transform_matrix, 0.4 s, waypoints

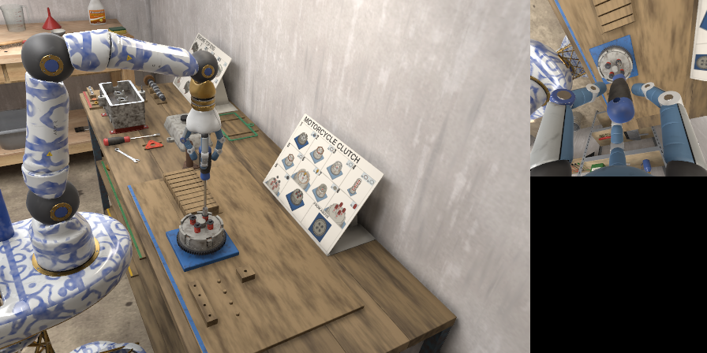R 434 -43 306, 0 -1 -100, 58 -81 1, 41, tips 0 -29 147, 23 17 148, -26 11 148. Base. Camera -36 -923 919, 51 66 -56, 82 -57 7
matrix: 0.812 0.584 0.004 0.434 0.584 -0.812 -0.009 -0.043 -0.002 0.010 -1.000 0.306; gripper: 0.041; thumb: 0.000 -0.029 0.147; index: 0.023 0.017 0.148; middle: -0.026 0.011 0.148
base: 0.000 0.000 0.000

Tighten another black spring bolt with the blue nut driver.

gripper: 0.034; thumb: 0.000 -0.025 0.147; index: 0.021 0.012 0.146; middle: -0.021 0.012 0.147
